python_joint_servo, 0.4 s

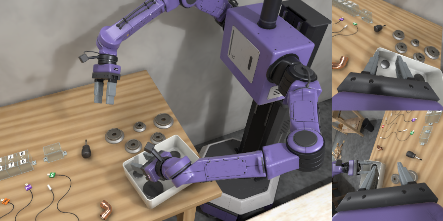R joints 130 -11 11 58 58 -54 158, 684 39 236, 32 63 -71, 54 -74 -40, 54. L joints 96 63 68 88 138 45 -85, 616 236 105, 39 -73 -56, -88 -47 -1, 48. Torso joints 693. Camera 739 834 958, -24 -66 -71, -94 33 0
right.servo_j([2.269, -0.200, 0.198, 1.018, 1.005, -0.944, 2.758])
right.gripper.move(0.054)
left.servo_j([1.683, 1.094, 1.181, 1.528, 2.409, 0.777, -1.479])
left.gripper.move(0.048)
torso.move(0.693)

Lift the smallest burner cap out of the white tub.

left.servo_j([1.664, 1.093, 1.194, 1.505, 2.427, 0.811, -1.526])
